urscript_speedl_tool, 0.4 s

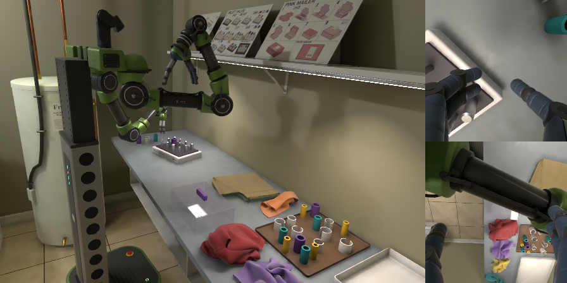R -129 140 1205, 0 100 0, 79 0 61, 126, tips 0 -75 146, 12 74 147, -12 74 147. L -341 609 2032, 0 100 -1, 3 1 100, 38, tips 0 28 145, 12 -27 147, -12 -27 147. Base. Camera 1590, 2 32 95, 100 -5 0

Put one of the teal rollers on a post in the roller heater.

speedl(in_tool([0.001, 0.000, 0.000, 0.00, 0.00, 0.00]), a=5) # right
rq_move(0) # right
set_thumb([0.000, 0.000, 0.000]) # right
set_index([0.000, 0.000, 0.000]) # right
set_middle([0.000, 0.000, 0.000]) # right
speedl(in_tool([0.130, 0.178, 0.057, 0.00, -0.01, -0.30]), a=5) # left
rq_move(179) # left
set_thumb([0.000, 0.000, 0.000]) # left
set_index([0.000, 0.000, 0.000]) # left
set_middle([0.000, 0.000, 0.000]) # left
set_base([0.000, 0.000, 0.000])
